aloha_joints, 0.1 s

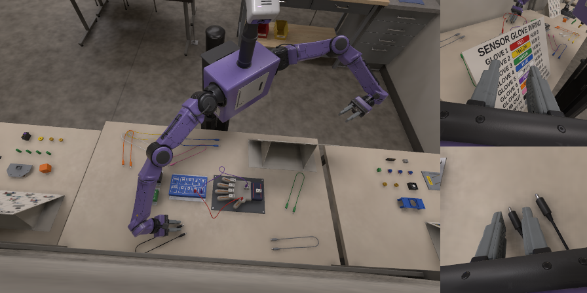R joints 39 77 87 38 147 92 -159, 351 -631 825, 38 60 -70, 84 -54 0, 25. L joints 122 57 25 68 54 -120 102, 499 343 1122, -15 -96 -24, -99 15 0, 38. Torso joints 822. Base. Camera 553 -604 1960, -33 34 -88, 63 77 6
[2.127, 1.001, 0.436, 1.190, 0.941, -2.096, 1.779, 0.40, 0.677, 1.344, 1.522, 0.659, 2.568, 1.599, -2.770, 0.27, 0.822, 0.000, 0.000, 0.000]

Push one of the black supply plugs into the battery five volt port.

[2.128, 1.002, 0.436, 1.190, 0.940, -2.097, 1.779, 0.40, 0.666, 1.317, 1.519, 0.625, 2.579, 1.603, -2.782, 0.27, 0.822, 0.000, 0.000, 0.000]
